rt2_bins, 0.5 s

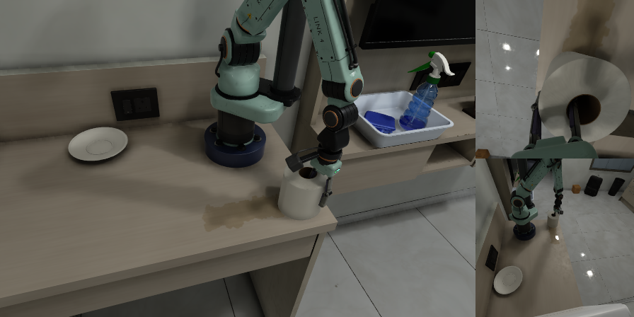R 117 263 57, 0 0 -100, -34 -94 0, 30. Camera 638 315 546, -70 -33 -63, -47 88 6

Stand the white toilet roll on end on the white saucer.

0 162 66 148 128 128 128 190
